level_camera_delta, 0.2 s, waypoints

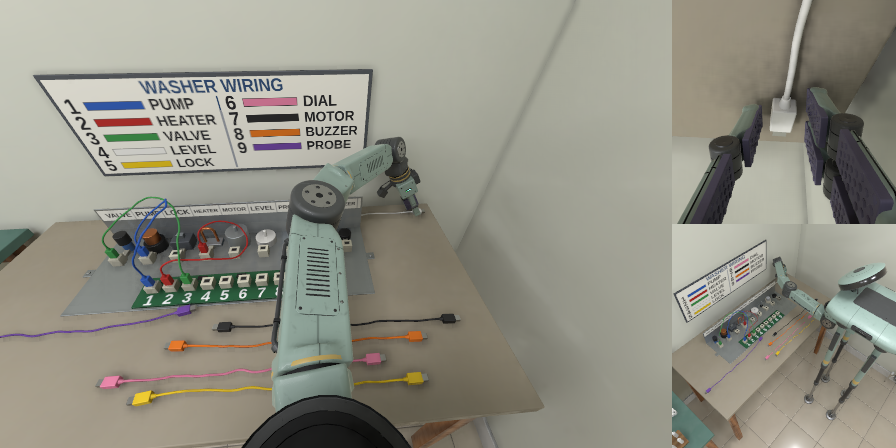R 265 528 674, 47 88 9, -18 0 98, 32. Base. Head -5 42. Camera 553, 0 67 74, 100 0 0

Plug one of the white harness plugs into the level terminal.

R499500500500500500468 B500500500 E499500
